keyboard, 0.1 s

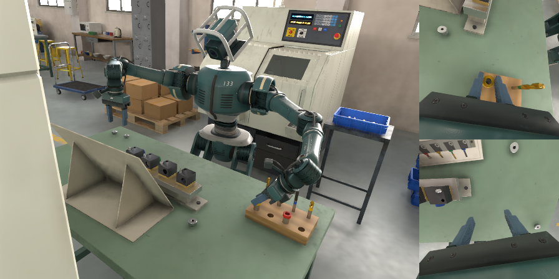R -371 449 1143, -1 100 0, -91 -1 42, 66. L 193 559 777, -53 76 37, 58 0 81, 25. Base. Camera 631, 2 41 91, 100 -6 0

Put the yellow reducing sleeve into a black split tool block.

L> r14 x12
